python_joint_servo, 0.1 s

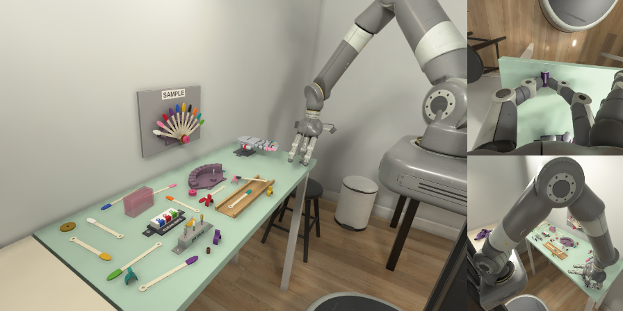R joints 39 39 16 113 -20 39 -132, 498 -185 26, -3 11 -99, -24 96 11, 6, tips 0 -16 176, 30 125 157, 0 13 178, -30 125 157. Torso joints 757. Camera 63 788 423, 61 -70 -37, -74 -67 6
arm.servo_j([0.687, 0.680, 0.284, 1.971, -0.342, 0.688, -2.309])
arm.gripper.move(0.006)
arm.move_thumb(0.000, -0.016, 0.176)
arm.move_index(0.030, 0.125, 0.157)
arm.move_middle(0.000, 0.013, 0.178)
arm.move_ring(-0.030, 0.125, 0.157)
torso.move(0.757)

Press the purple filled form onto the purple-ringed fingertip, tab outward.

arm.gripper.move(0.000)
arm.move_thumb(0.000, -0.012, 0.176)
arm.move_middle(0.000, 0.008, 0.178)
